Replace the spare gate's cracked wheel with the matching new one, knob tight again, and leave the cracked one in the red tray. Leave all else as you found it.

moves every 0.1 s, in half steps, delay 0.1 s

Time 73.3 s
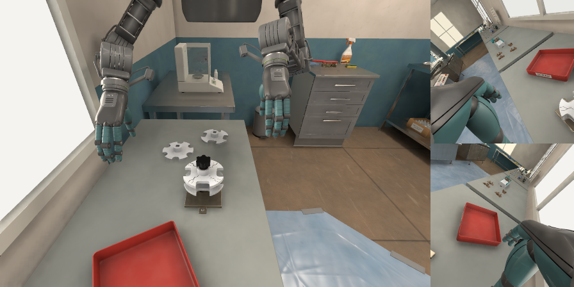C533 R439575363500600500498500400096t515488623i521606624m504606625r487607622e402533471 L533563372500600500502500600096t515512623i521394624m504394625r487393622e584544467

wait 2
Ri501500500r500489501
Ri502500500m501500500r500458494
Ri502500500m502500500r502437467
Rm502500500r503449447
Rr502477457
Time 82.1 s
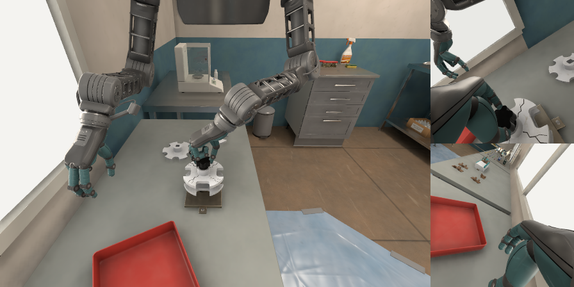C533 R429588341500600500473500404057t515511624i524582625m506583625r490540566e426551454 L490598375500600501599500514016t511474624i516430625m506456568r490460560e578543437

R500500500 L504502495498424499500
L506502493499424498500t516460481i505542479m500500497r500499498e471530571
L506502493499424498500
L508502494501428498500t516460481i505542479m500499498r500499499
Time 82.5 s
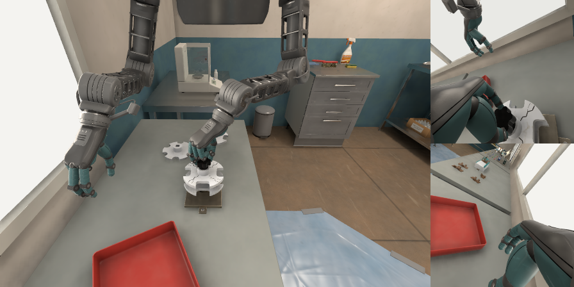C533 R428588341500600500472500404057t515511624i524582625m506583625r490540566e426551454 L489598375500600501580500560015t509473623i518430625m506456565r490459557e576549449

L507502498500452500500
L504502499498480499500
hold
R500500500
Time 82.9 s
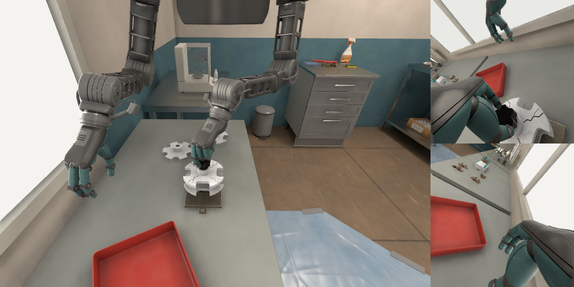C533 R429588341500600500473500404057t515511624i524582625m506583625r490540566e426551454 L490598375500600500560500580016t519473624i515429625m506455563r490458556e569552458

Lt502469488i506535487r500499500
L501500502t500489497i502513497r500499500
L503500505t499501500i501499500r500501500
L504500507t499503500i501497500r500501500
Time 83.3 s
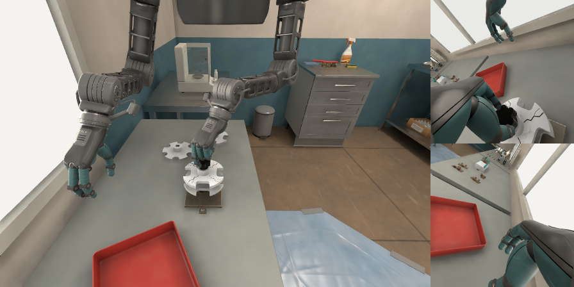C533 R428588341500600500472500404057t515511624i524582625m506583625r490540566e426551454 L490598375500600500560500580017t520474624i514428625m506455563r490457556e569552458

L510500509t500505500i501496500
L527500508t498515500i501491500m500501505r500501504
L544500507t497512500i501491500m500502507r500502506
L549500512t496507501i500494500m500502507r500502506
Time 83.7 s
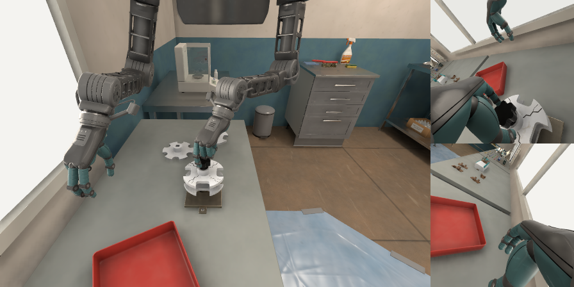C533 R428588341500600500472500404057t515511624i524582625m506583625r490540566e426551454 L493598376499600500560501580033t519483624i515415625m506456566r490459558e571552460

L539500522m500500506r500501506
L520500533i499503500m500499504r500500504
L503500540i500507501m500499503
L481500542i502509501
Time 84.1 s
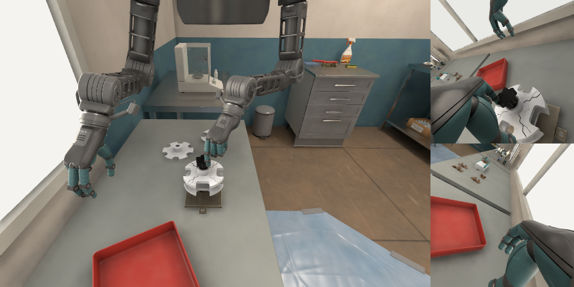C533 R429588340500600500473500404057t515511624i524582625m506583625r490540566e426551454 L500597381500600499559501580040t515487625i512407624m506457573r490460565e577553465

L463500541i504511501
L442502535i505512501
L428504525i505506501
L445504490i503493501
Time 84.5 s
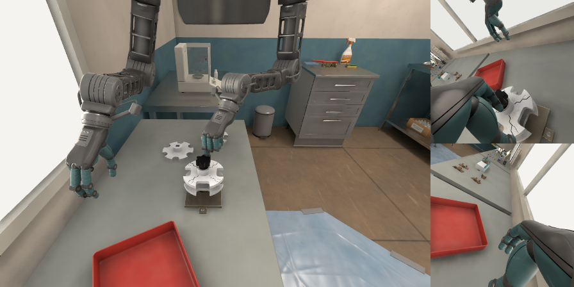C533 R429588341500600500473501404057t515511624i524582625m506583625r490540566e426551454 L495597387500600500558501581031t515487625i515426625m506456574r490460566e575553469

L475500466i502493501
L497498460i500492500
L513498456i500491500
L530496461i498492500
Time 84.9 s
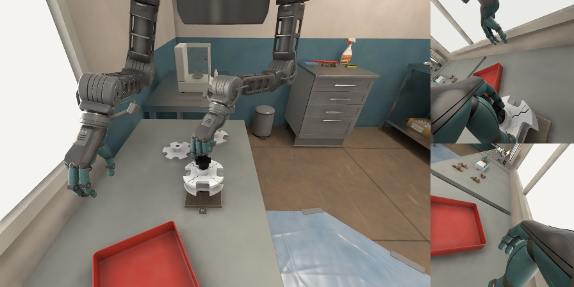C533 R428588341500600500472500404057t515511624i524582625m506583625r490540566e426551454 L489598382500600500560500580034t515487625i519419626m506456574r490460566e570553464

L543498473i497495500
L544498492
L541498508i498502499
L528500525i498505499
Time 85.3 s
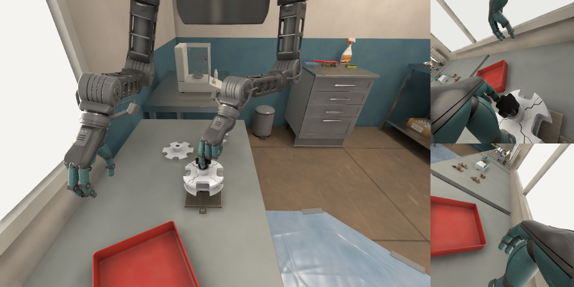C533 R428588341500600500473500404057t515511624i524582625m506583625r490540566e426551454 L497597377500600500560500580039t515487625i516409626m506456574r490460566e574552462

L512500537i498507500
L490500543i499508500
L471500544i502510501
L451502538i503510501
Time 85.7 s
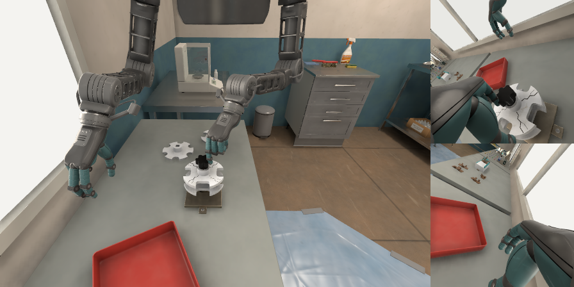C533 R429588340500600500473500404057t515511624i524582625m506583625r490540566e426551454 L501597382501600499558500581038t515487625i512412624m506456574r490460566e577553467

L436504527i503504501
L444504498502504501500i502494501
L464500473i502491501
L486498463i501490500
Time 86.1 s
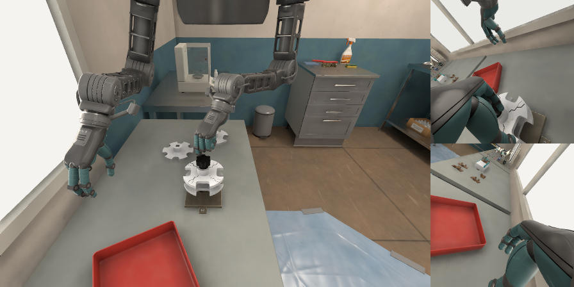C533 R428588341500600500472500404057t515511624i524582625m506583625r490540566e426551454 L490597386500600500560500580031t515487625i516425625m506456574r490460566e572553468

L503498455i499489500
L523498457i499490499
L539498466i498493499
L544498484i498496499
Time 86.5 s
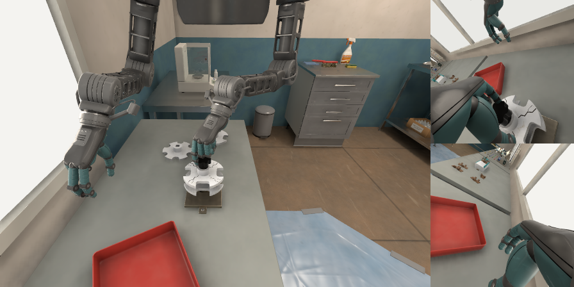C533 R428588341500600500472500404057t515511624i524582625m506583625r490540566e426551454 L492597378500600500560500580037t515487625i517413625m506456574r490460566e570553462

L542498500i497500500e545496496
L534498518i497503500e552494499
L522500531i498506501e540498512
L500500542i499508501e516502523
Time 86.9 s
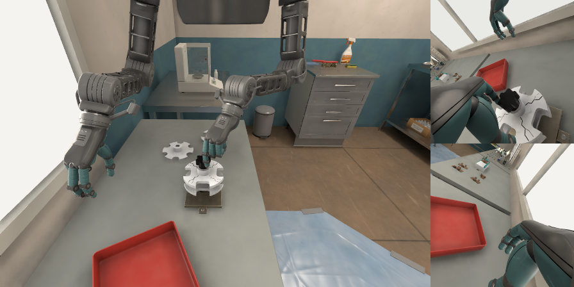C533 R429588340500600500473500404057t515511624i524582625m506583625r490540566e426551454 L500597379500600500560500580040t515487625i514408624m506456574r490460566e578552461

L479500544i501509501
L460502538i503510501
L441502533i503508501
L438504513i502498500
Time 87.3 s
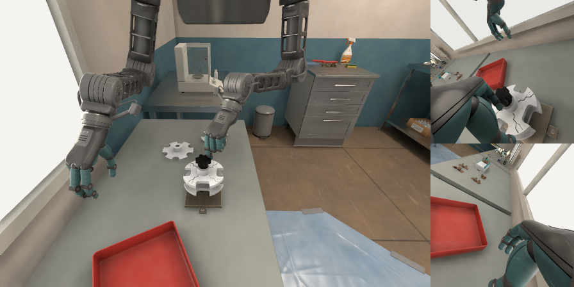C533 R429588341500600500473500404057t515511624i524582625m506583625r490540566e426551454 L498596386500600500558500581031t515487625i514426625m506456574r490460566e579552466

L455502483i502491501
L477500464i501492500
L493498458i500489500
L515498454i499490500
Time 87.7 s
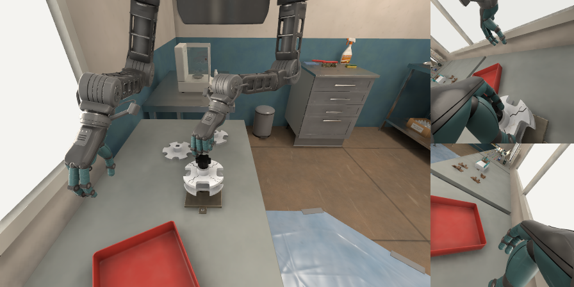C533 R428588341500600500472500404057t515511624i524582625m506583625r490540566e426551454 L489597384500600500560500580033t515487625i517421626m506456574r490460566e573552463

L533498459i498492499
L543498475i498495499
L544498492i498499499
L538500511i498502500
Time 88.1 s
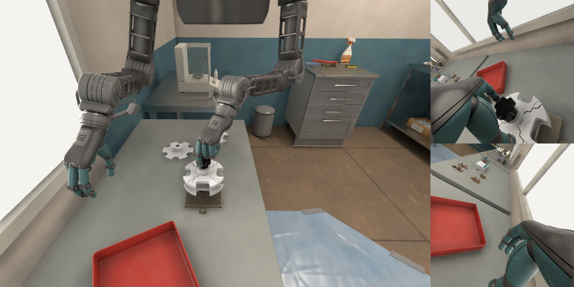C533 R428588341500600500472500404057t515511624i524582625m506583625r490540566e426551454 L495597377500600500560500580039t515487625i516409625m506456574r490460566e575552459

L528500527i498505501
L510500538i499507501
L490500541i501510501
L469502541i503511501
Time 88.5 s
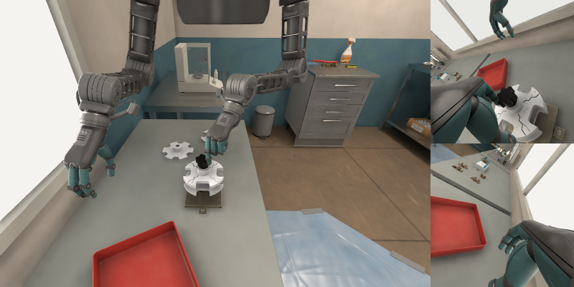C533 R429588340500600500473500404057t515511624i524582625m506583625r490540566e426551454 L501596382500600500559500581040t515487625i512408625m506456574r490460566e580552463

L449502539i504512501
L436504527i503505500
L443500502i502494501
L466480494i501492501
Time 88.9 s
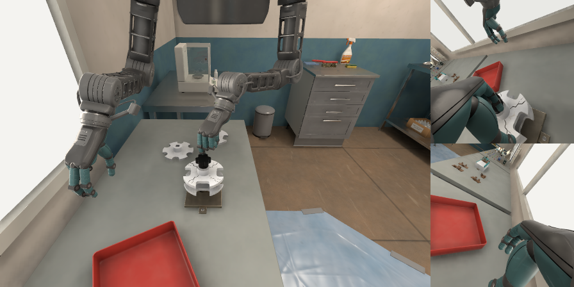C533 R428588341500600500472500404057t515511624i524582625m506583625r490540566e426551454 L492596387500600500559500581031t515487625i515425625m506456574r490460566e576553467

L481466507i501492500
L491472510i500493500
Li500499500
Li499503500
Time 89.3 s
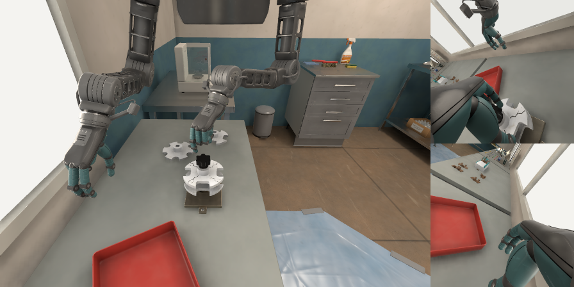C533 R428588341500600500472500404057t515511624i524582625m506583625r490540566e426551454 L489591388500600500560500580036t515487625i516416626m506456574r490460566e573553465

hold
L501500498500504500500
L500500485500526500500
L500500473500552500500
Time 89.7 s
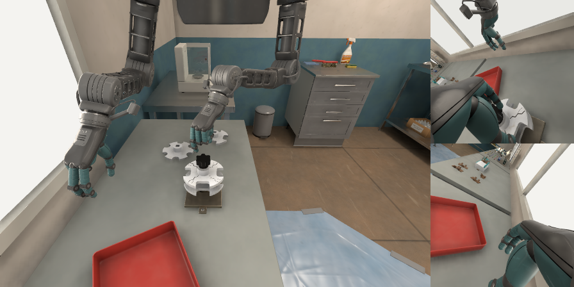C533 R428588341500600500473500404057t515511624i524582625m506583625r490540566e426551454 L489591388500600500562500578034t515487625i515419626m506456574r490460566e573553465

L500498463500566500500
L502498465500568500500
L499498466500568500500
L501500467502566501500
